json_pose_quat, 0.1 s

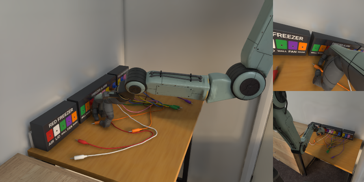R 634 189 1, 18 21 -96, 89 -44 7, 8, tips 22 37 128, 24 76 131, 8 53 89, -13 49 80. Camera 131 798 494, 44 -80 -41, -88 -48 0
{"arm": {"position": [0.634, 0.189, 0.001], "rotation": [0.040, -0.839, -0.526, -0.135], "gripper": 0.008, "thumb": [0.022, 0.037, 0.128], "index": [0.024, 0.076, 0.131], "middle": [0.008, 0.053, 0.089], "ring": [-0.013, 0.049, 0.080]}}

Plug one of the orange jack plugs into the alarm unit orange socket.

{"arm": {"position": [0.633, 0.189, -0.003], "rotation": [0.042, -0.839, -0.526, -0.135], "gripper": 0.002, "thumb": [0.022, 0.041, 0.129], "index": [0.024, 0.070, 0.131]}}
